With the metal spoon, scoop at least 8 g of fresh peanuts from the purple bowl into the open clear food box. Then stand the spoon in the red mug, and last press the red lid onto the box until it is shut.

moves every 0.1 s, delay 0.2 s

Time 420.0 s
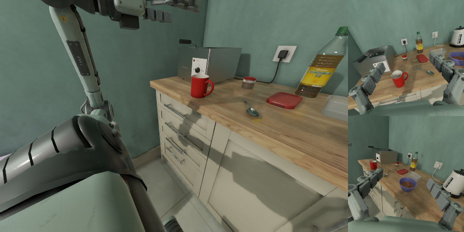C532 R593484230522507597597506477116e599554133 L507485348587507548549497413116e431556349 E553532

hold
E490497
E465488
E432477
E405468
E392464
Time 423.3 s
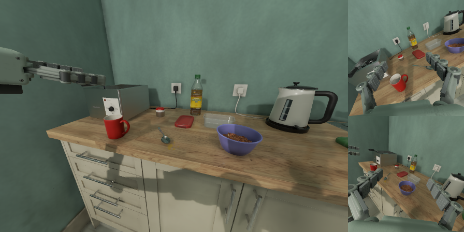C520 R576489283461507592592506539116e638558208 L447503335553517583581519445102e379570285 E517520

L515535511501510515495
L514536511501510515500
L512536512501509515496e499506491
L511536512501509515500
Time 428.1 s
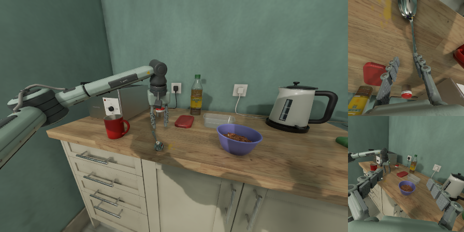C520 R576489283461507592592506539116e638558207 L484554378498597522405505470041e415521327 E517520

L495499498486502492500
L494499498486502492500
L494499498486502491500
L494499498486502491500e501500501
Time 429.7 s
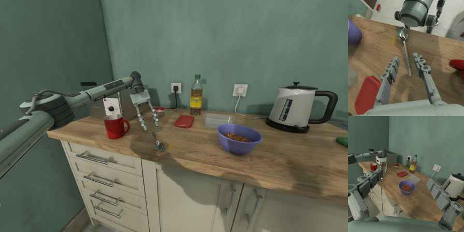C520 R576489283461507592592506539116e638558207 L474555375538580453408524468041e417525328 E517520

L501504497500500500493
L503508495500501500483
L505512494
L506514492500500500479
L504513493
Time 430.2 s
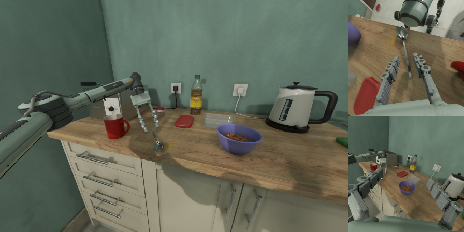C520 R576489283461507592592506539116e638558207 L475557374537580453408524469041e416526328 E517520

L502511495500500500490
L502507498
L501503499
L501501499
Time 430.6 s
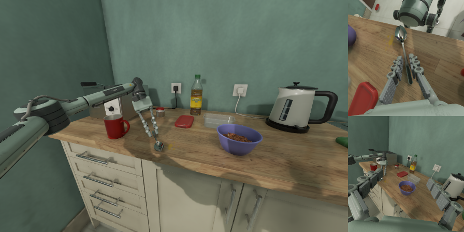C520 R576489283461507592592506539116e638558207 L477562371537580453408524469019e413529327 E517520

hold
hold
L500500501500500500481
hold
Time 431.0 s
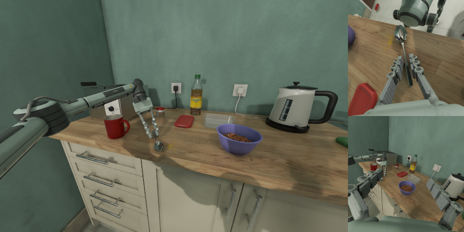C520 R576489283461507592592506539116e638558207 L478563371537580453408524469019e413529327 E517520

hold
hold
hold
hold
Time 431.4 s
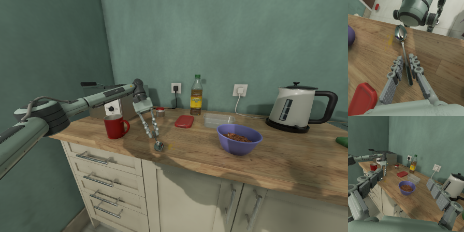C520 R576489283461507592592506539116e638558207 L478563371537580453408524469016e413529327 E517520

hold
hold
hold
hold
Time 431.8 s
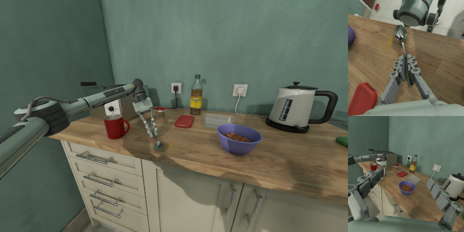C520 R576489283461507592592506539116e638558207 L478563371537580453408524469008e413529327 E517520

L500495500
L500488499499499500500
L500476499499496502500
L500466500499494503500
L500461500499491504500
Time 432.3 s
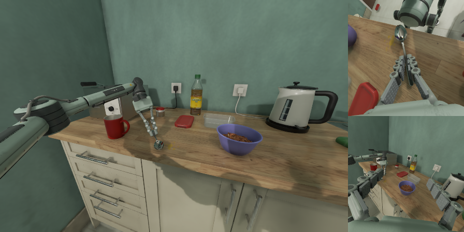C520 R576489283461507592592506539116e638558207 L478561371537580452408524468008e414528327 E517520

L501462499499489505500
L502470496498487505500
L503480494498486506500e492487492
L503490492498485506500
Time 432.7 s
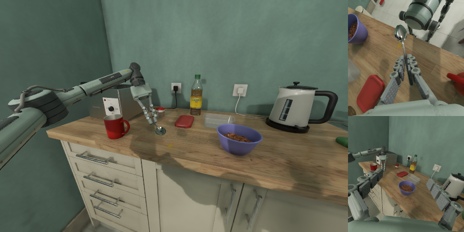C520 R576489283461507592592506539116e638558207 L478545371538581457412518456008e415521326 E517520

L505495490498484507500
L506497489497484507500
L507497488497484507500
L507497488498483506500
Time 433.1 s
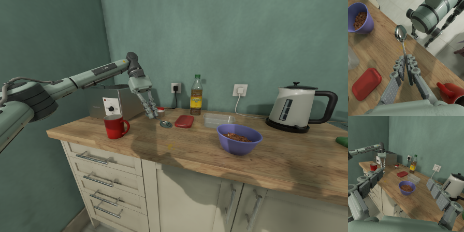C520 R576489283461507592592506539116e638558207 L479539367540584464424508436008e410517323 E517520

L508496487498484506500
L509495487498484507500
L511495486498484507500
L512494486497484507500
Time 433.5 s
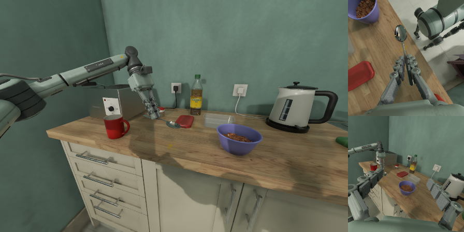C520 R576489283461507592592506539116e638558207 L483537361539587471442499418008e406515320 E517520

L512495485497484507500e500488496
L514495485498484506500
L515493485498483506500
L516493485498483507500
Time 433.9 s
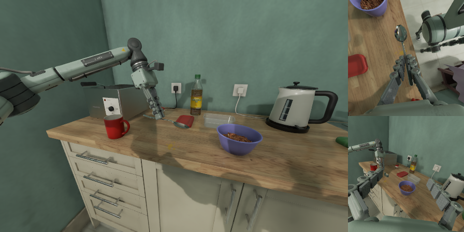C520 R576489283461507592592506539116e638558207 L488535355535591477465490407008e405511319 E517520

L517494485497484507500
L518494485497484507500
L519494485498484506500
L521493485498484506500
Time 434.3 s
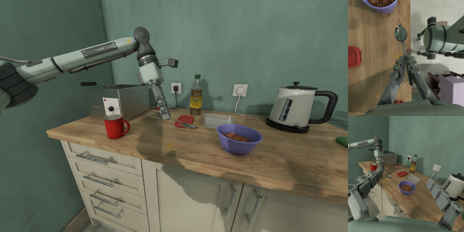C520 R576489283461507592592506539116e638558207 L495533348530594483492485401008e408505318 E517520

L522493485498484507500e519480499
L523494486498484507500
L524493486498483506500
L525493487498483506500
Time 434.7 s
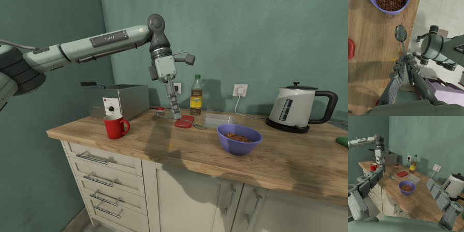C520 R576489283461507592592506539116e638558207 L504530341524596487518482403008e415498318 E517520

L526494487498484507500
L527494488498484507500
L528494489498484506500
L529494489498484506500e535482495
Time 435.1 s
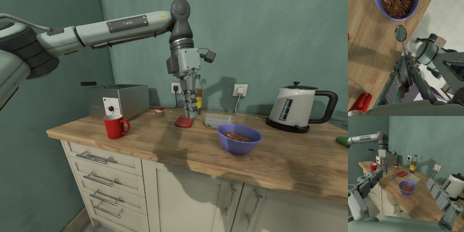C520 R576488283461507592592506539116e638558207 L516527335516598489544483412008e427489318 E517520

L530495490498484507500e537482493
L530495491498484507500
L530495492498484506500
L529496493499485506500
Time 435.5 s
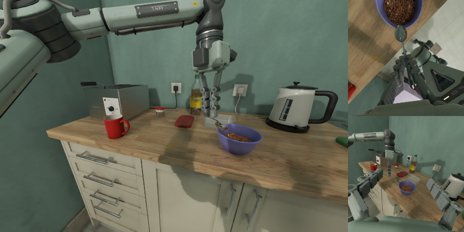C520 R576489283461507592592506539116e638558207 L529524331508599489566486427008e443482316 E517520

L527497494499486505500
L520498496499490503500
L512499498499494502500
L505499499
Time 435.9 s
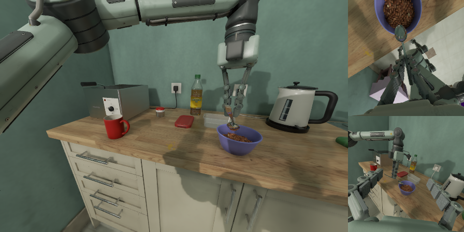C520 R576489283461507592592506539116e638558207 L542522327501599487583492445008e460478313 E517520

hold
L500500500
hold
hold
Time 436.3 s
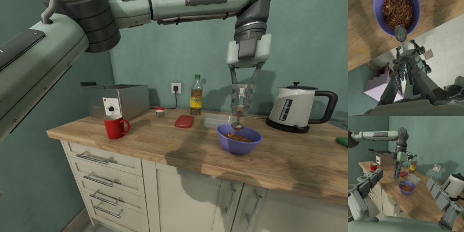C520 R576489283461507592592506539116e638558207 L545522327500599486586493449008e465478312 E517520

L502503502499500501500
L504507505498500501500
L506513509496501502500
L508518512495501502500
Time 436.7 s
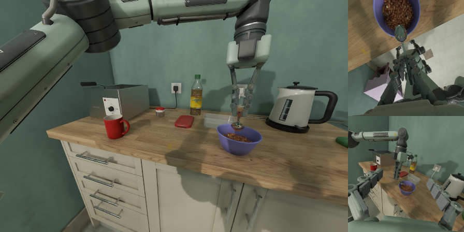C520 R576489283461507592592506539116e638558208 L545523327499599486586493449008e466479313 E517520

L510520513495501502500
L509519512496501501500
L507518510
L505516508
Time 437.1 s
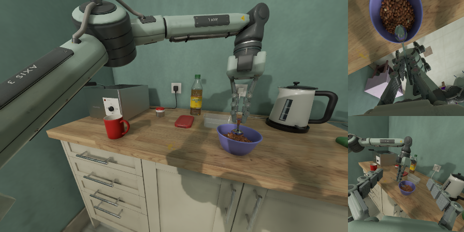C520 R576489283461507592592506539116e638558207 L549530332496598478585492449008e473485316 E517520

L504515507502500499500
L504514506503500498500
L503514505503500498500
L503514505503500498500
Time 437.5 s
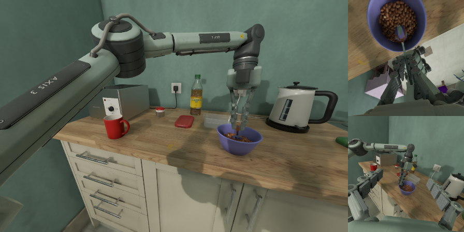C520 R576489283461507592592506539116e638558207 L551537336496597478585492448008e475490318 E517520

L503511504505500497500
L502509503507500496500e488493499
L500506502508500495500e484490498
L500503500509500494500
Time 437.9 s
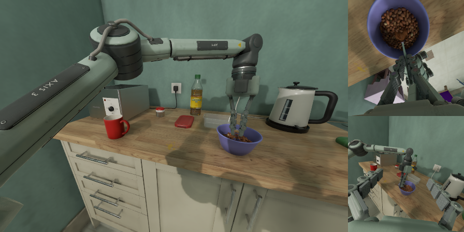C520 R576489283461507592592506539116e638558207 L553543338500599483585491448008e473490319 E517520

L500502500510500493500
L500501499511500492500
L499499499512500492500
L498499499512500493500
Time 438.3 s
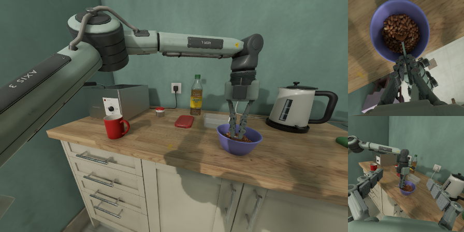C520 R576489283461507592592506539116e638558208 L553545338509600498584492446008e465486318 E517520

L499499499512500492500
L499498498513500492500
L497497496513500492500
L497497495513500491500
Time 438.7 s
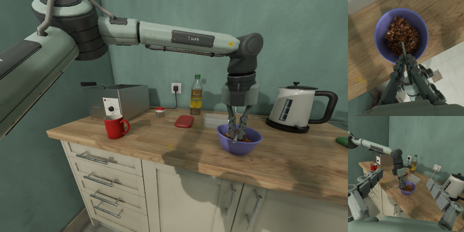C520 R576489283461507592592506539116e638558208 L552545338521596517583492445008e456481316 E517520

L496497494513500491500
L496495493513500492500e486484482
L495493492511500493500e488485482
L495492492509500494500
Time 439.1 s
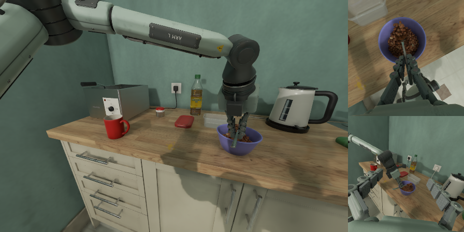C520 R576489283461507592592506539116e638558207 L551544336533587536582492443008e447475311 E517520

L496494495506500496500
L498497497504500498500
hold
L500500499501500500500
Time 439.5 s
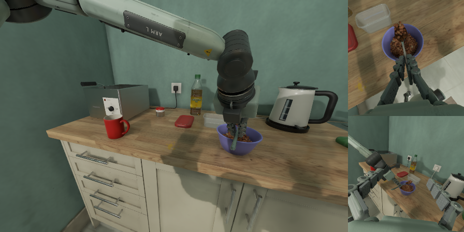C520 R576488283461507592592506539116e638558207 L549541333541577548581493442008e442469304 E517520

hold
hold
hold
L502499504500498500500
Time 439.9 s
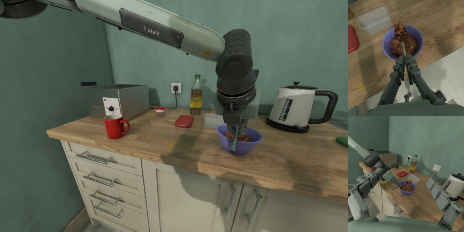C520 R576489283461507592592506539116e638558207 L549541332542576550581494442008e442469303 E517520

L504499508499496500500
L506500514499492500500
L509500521499488500500
L513499526498485500500
